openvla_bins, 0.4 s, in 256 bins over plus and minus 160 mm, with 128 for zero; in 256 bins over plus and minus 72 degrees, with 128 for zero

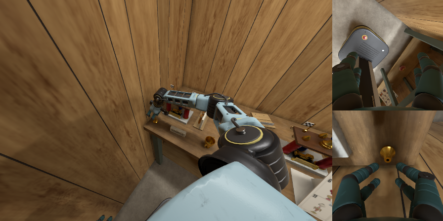R -91 32 798, -29 53 80, -54 60 -59, 32, tips 18 -24 131, 19 24 131, -19 24 131, -19 -24 131. L -253 511 431, 21 42 89, 4 -91 42, 112, tips 19 66 131, 19 -66 131, -19 -66 131, -19 66 131. Base. Head -42 45. Camera 1414, 0 -71 -71

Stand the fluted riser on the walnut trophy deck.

127 133 134 128 128 128 72 128 128 128 128 128 128 128 128 128 128 128 128 128 128 128 128 128 128 255 128 128 128 128 128 128 128 128 128 128 128 128 128 128 128 128 128
